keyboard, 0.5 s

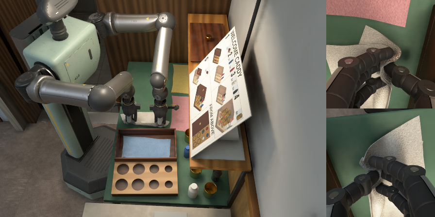R -176 1227 898, -1 100 1, 6 -1 100, 0, tips 0 -11 143, 23 -6 142, 0 7 148, -23 -2 144. L -18 1229 885, -1 100 -1, -4 -1 -100, 0, tips 0 14 143, 23 8 143, 0 -4 148, -23 7 143. Base. Camera 2065, 0 78 62, 100 0 0

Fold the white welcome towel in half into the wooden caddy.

R> s2 L> s2 index 0 -3 0 middle 0 -2 0 ring 0 -2 0
